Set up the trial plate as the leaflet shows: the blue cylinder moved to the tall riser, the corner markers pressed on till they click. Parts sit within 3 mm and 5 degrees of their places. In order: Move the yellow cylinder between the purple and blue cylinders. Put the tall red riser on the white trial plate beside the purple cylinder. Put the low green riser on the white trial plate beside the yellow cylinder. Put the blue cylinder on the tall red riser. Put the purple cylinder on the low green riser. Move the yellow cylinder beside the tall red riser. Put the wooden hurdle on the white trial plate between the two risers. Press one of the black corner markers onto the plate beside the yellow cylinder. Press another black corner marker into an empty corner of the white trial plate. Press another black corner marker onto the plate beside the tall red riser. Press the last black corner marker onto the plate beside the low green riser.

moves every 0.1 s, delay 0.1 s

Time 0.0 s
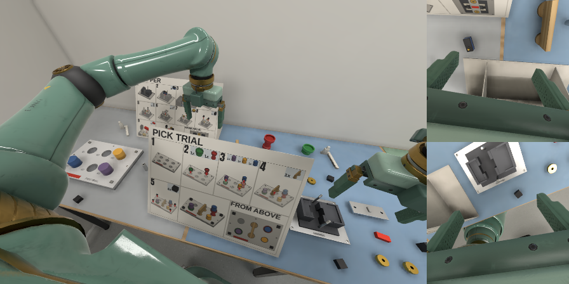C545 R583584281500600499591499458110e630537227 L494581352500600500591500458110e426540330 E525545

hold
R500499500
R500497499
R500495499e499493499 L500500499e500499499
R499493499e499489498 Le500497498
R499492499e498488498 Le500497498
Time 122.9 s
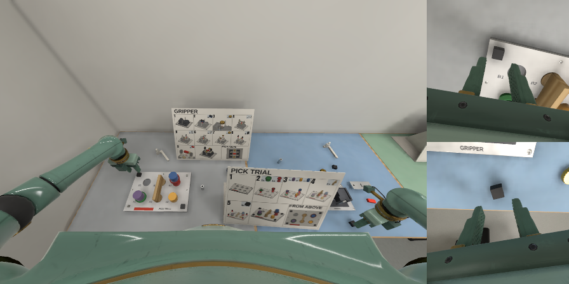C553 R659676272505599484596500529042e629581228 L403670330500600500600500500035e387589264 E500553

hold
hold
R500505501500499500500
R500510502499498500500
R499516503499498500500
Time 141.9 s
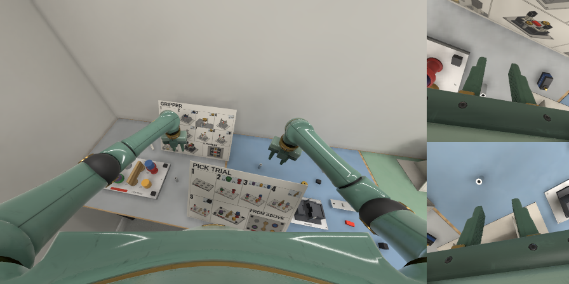C553 R577650332503600505587500451042e604599265 L456661356500600500600500499035e426591292 E500553

R549515492503500499500
R548514492502500498500
R548514492502501498500
R548515492503501498500
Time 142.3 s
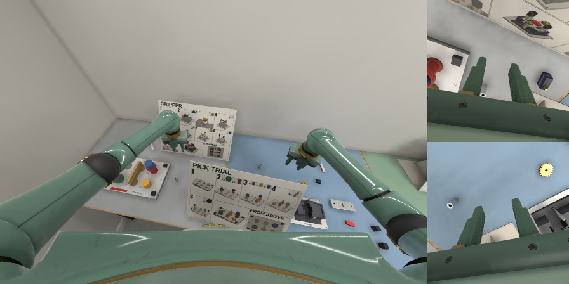C553 R598656329504600508587500451042e613596256 L456661356500600500600500499035e426591292 E500553

R549515492
R549514492502500499500
R548514493503500499500
R548514492503500498500
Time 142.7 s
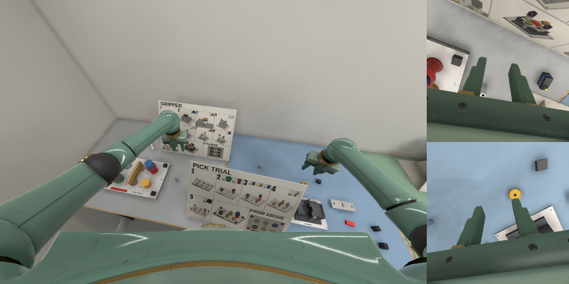C553 R620663325506599511587500451042e618593250 L456661356500600500600500499035e426591292 E500553

R547515492502500498500
R543519493502501498500
R536523494502501499500
R521521496
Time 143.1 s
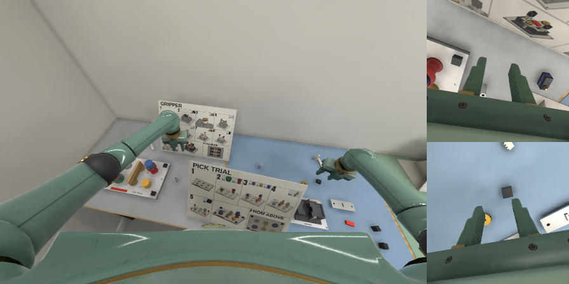C553 R639671322508599514587500451042e620591248 L456661356500600500600500499035e426591292 E500553

R508517499501500499500
R500510500
hold
hold
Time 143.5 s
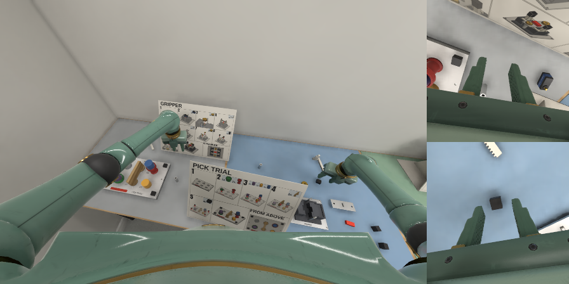C553 R644677322508598515587500451042e618593251 L456661356500600500600500499035e426591292 E500553

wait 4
R500499500
hold
hold
R499504500
R497510500500499500500
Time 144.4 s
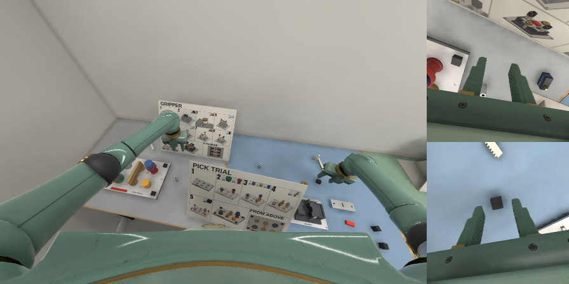C553 R643677322509598515587500451042e618593251 L456661356500600500600500499035e426591292 E500553

R496517499
R497520499
R498517500
R499512500
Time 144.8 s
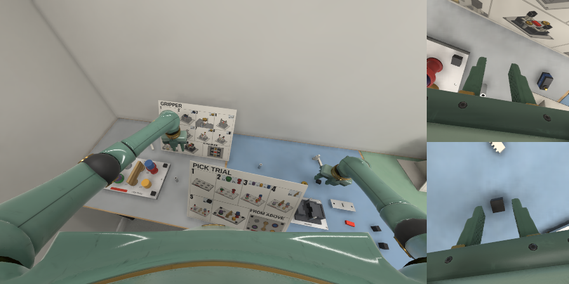C553 R642683322508599515587500452042e614596254 L456661356500600500600500499035e426591292 E500553

R499506499
hold
hold
R501500500
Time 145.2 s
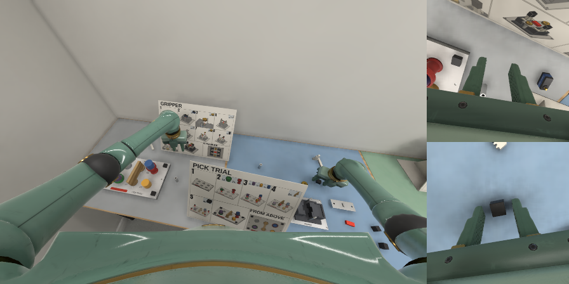C553 R642687322508598515588500452042e612597256 L456661356500600500600500499035e426591292 E500553

hold
hold
R499499500500500500467
hold
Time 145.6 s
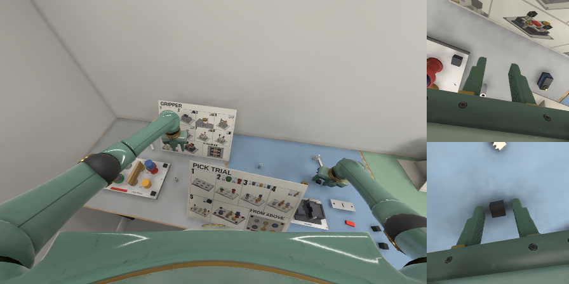C553 R642687322508598515587500452042e612597256 L456661356500600500600500499035e426591292 E500553

R500500499
hold
R500499499
R501494500
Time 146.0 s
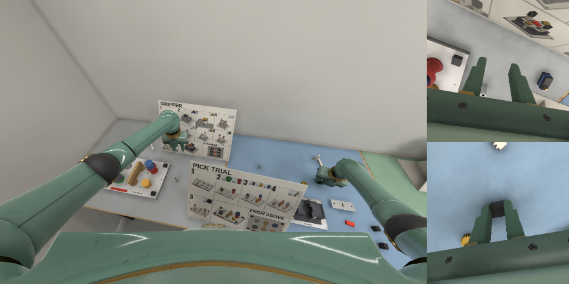C553 R642687322508598515587500452020e612597256 L456661356500600500600500499035e426591292 E500553

R501488500
R500479500
R500473500
R500476499
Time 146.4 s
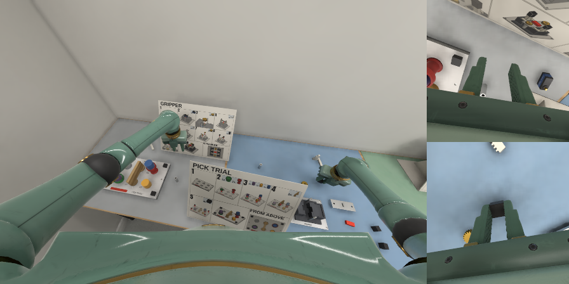C553 R642682322509598515587500451020e615595253 L456661356500600500600500499035e426591292 E500553

R500484499
R500492500
R500497500
hold
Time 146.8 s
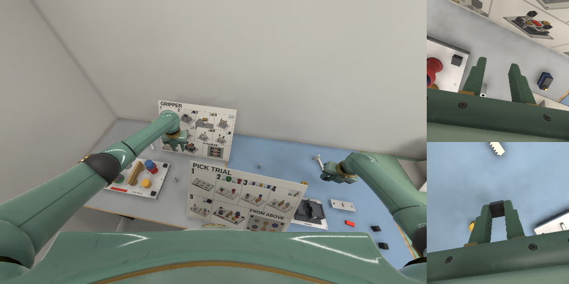C553 R642674322508598515587500451020e619592249 L456661356500600500600500499035e426591292 E500553

hold
R499492500500499500500
R498484500500497500500
R495479499500492500500
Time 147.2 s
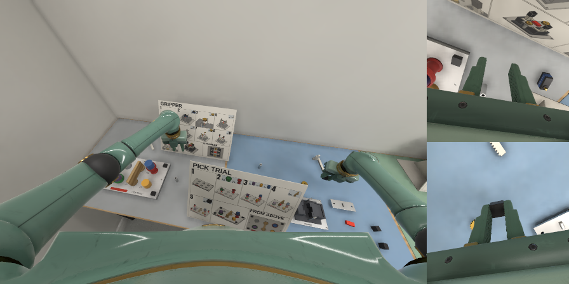C553 R642672322508598515588500453020e619592249 L456661356500600500600500499035e426591292 E500553

R492476498500486500500
R489477497500483500500
R488480497500483501500
R488481498500482501500
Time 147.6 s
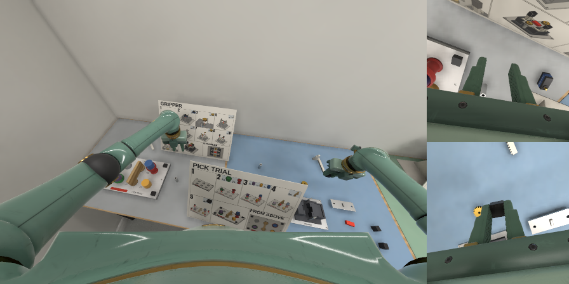C553 R638662321505598517596500472020e624587244 L456661356500600500600500499035e426591292 E500553

R488480498500482500500
R488480498500483500500
R488480498500482500500
R488481497500482500500
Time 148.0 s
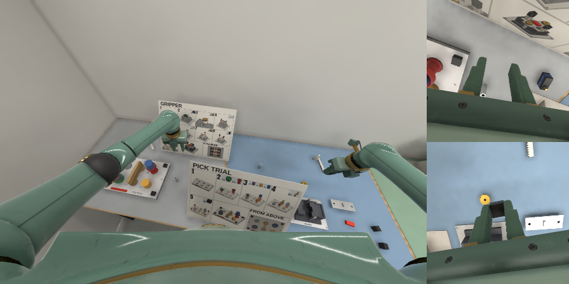C553 R633654320501598518600500498020e628581241 L456661356500600500600500499035e426591292 E500553

R489481498500483500500
R489481498500483501500
R488481497500482501500
R488480497500482500500
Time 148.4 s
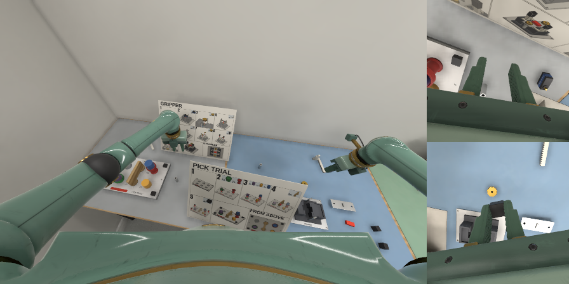C553 R628646319496598517597500525020e632576240 L456661356500600500600500499035e426591292 E500553

R488480497500483500500e504491499
R488482497500483500500
R489485498500484500500
R492493499500488500500
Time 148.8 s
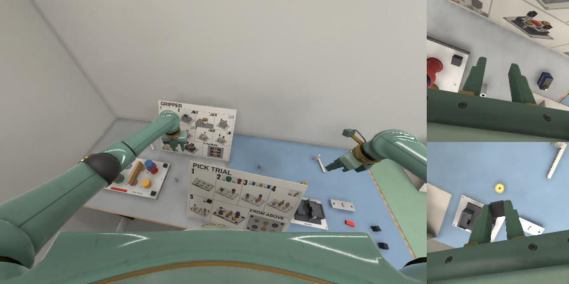C553 R622638318492598516587499549020e634571239 L456661357500600500600500499035e426591292 E500553

R495500499500493500500
R498502499500497500500
hold
hold
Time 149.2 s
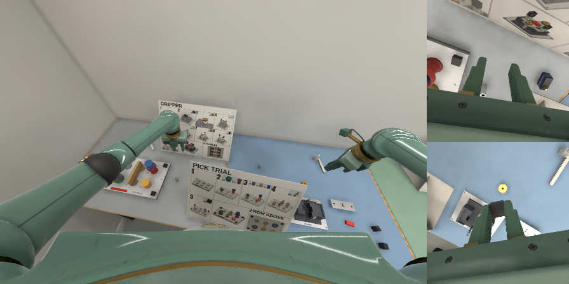C553 R621637318490598514582500557020e634570239 L456661356500600500600500499035e426591292 E500553

hold
B501502501
B503509505
B507519511
B511529517
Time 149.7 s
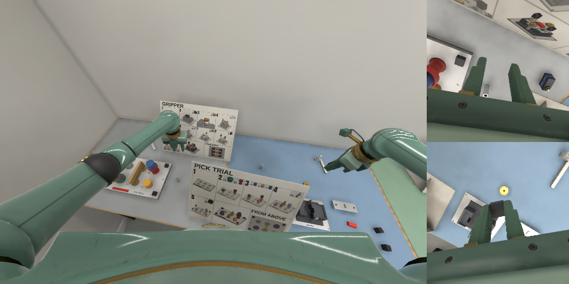C553 R620638318490598515582500557020e634570239 L456661357500600500600500499035e426591293 E500553

B514538522
B516546527
B518552530
B520558533
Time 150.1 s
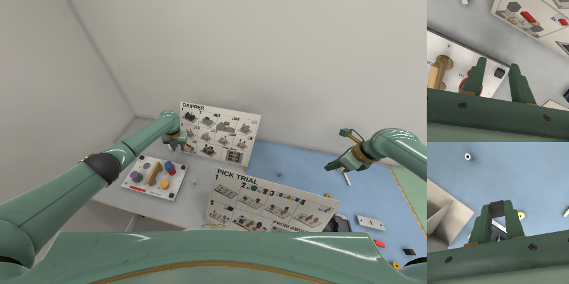C553 R620638318490598514582500557020e637570237 L456661356500600500600500499035e429591292 E500553

B522562535
B522563536
B521562536
B521561535
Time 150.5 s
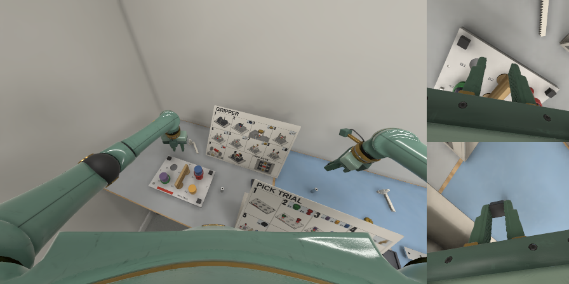C553 R621637318490599514582500557020e638570236 L456661356500600500600500499035e430591291 E500553

B520558533
B518552530
B516545526
B514537521
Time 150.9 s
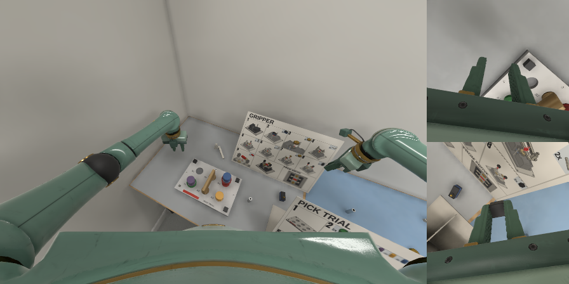C553 R621637318491599514582500557020e638570237 L457661356500600500600500499035e430591292 E500553

B511528516
B507518511
B503508505
hold
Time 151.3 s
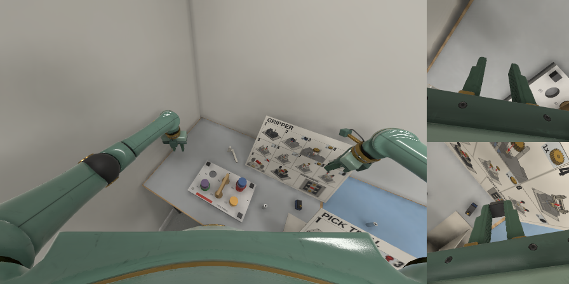C553 R621637318491599514582500557020e636570238 L457662356500600500600500499035e427591292 E500553

R502501499500499501500
hold
R498499500
hold
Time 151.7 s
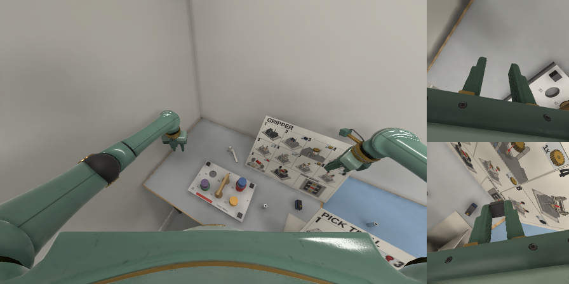C553 R620638318490598514582500558020e634571240 L456661356500600500600500499035e425591292 E500553

hold
hold
R493500496
R484500492500499500500
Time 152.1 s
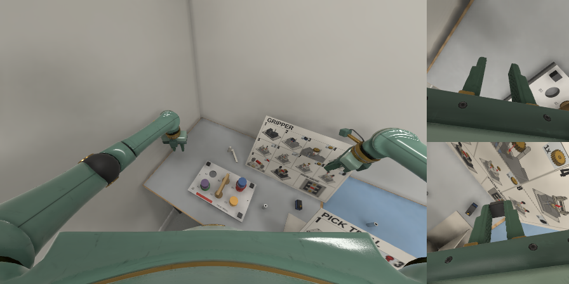C553 R620638318490598514582500558020e634570240 L456661357500600500600500499035e425591292 E500553

R472500486500498500500
R461500480500498500500
R455501477500497500500
R452501477499497500500e498507495
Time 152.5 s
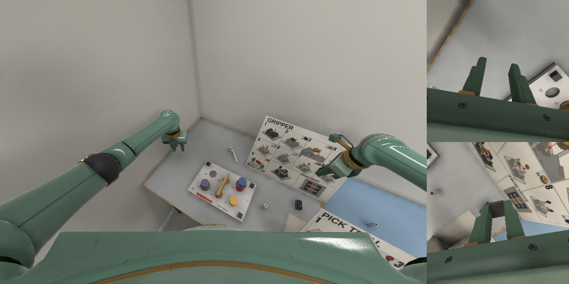C553 R606638311490598514580499560020e635568237 L456661357500600500600500499035e426591292 E500553

R451501478499497500500e495514497
R452501479500497501500e492518499
R451501479500497501500e490522501
R451501480500497500500e486527504
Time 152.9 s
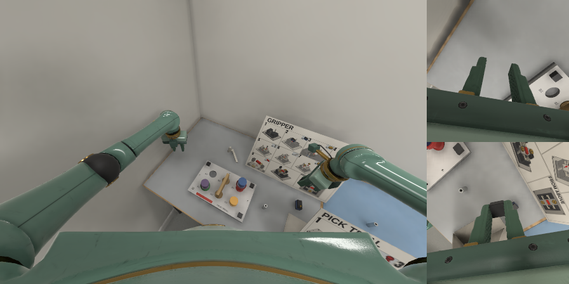C553 R585638301489598514577500563020e633573235 L456661356500600500600500499035e426591292 E500553

R451502482500496500500e481531507
R450504483500496500500e477534508
R450507483500496500500e472537508
R450509484499496500500e467538508
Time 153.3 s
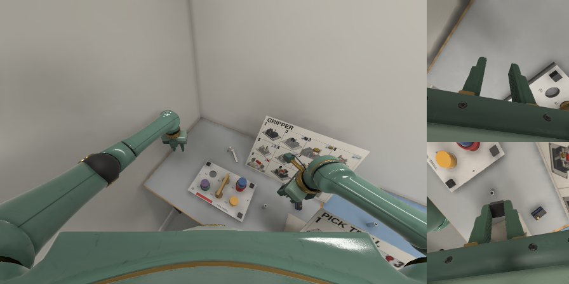C553 R564640294489598513574499567020e625587238 L456661357500600500600500499035e426591292 E500553

R450510486499497500500e464537508
R450510488500496500500e461534507
R449511489500496501500
R449512491500496501500
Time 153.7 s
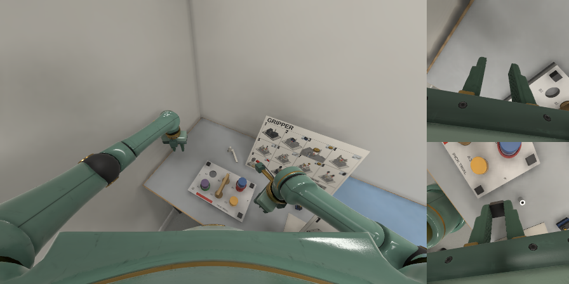C553 R542645288488599512570500572020e609603241 L456661356500600500600500499035e426591292 E500553

R449513494500495500500
R450512497500495500500
R449513499500495500500
R450514502500495500500
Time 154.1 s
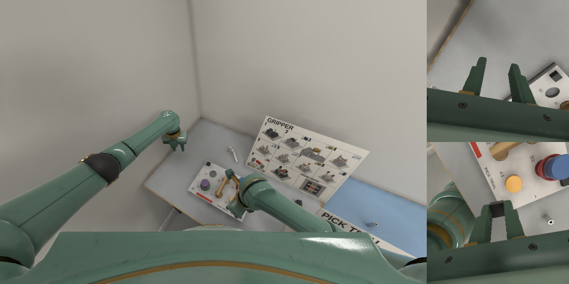C553 R520651286487599511565500576020e590613245 L456661356500600500600500499035e426591292 E500553

R451515507500495501500
R452516512500495501500
R454516518501494501500
R457516523501494501500
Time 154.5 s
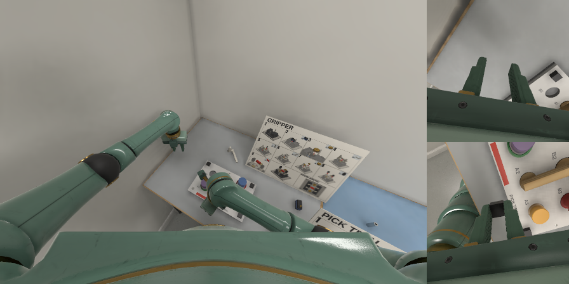C553 R498658290487599509558500581020e571617252 L456661357500600500600500499035e426591292 E500553

R461517529500494501500
R465519533500494501500
R472523533500495501500
R480526531500496501500
